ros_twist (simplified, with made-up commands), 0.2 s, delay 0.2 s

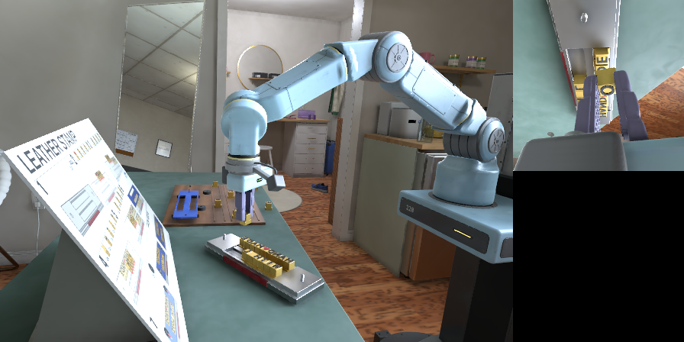R 715 104 88, -2 -1 -100, -76 -65 2, 15. Base. Camera 843 709 312, -24 -95 -21, -97 24 4

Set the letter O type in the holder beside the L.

twist: {linear: {x: 0.018, y: 0.032, z: -0.082}, angular: {x: 0.01, y: -0.03, z: -0.13}}
gripper: {position: 0.000}
cmd_vel: {linear: {x: 0.000, y: 0.000}, angular: {z: 0.00}}
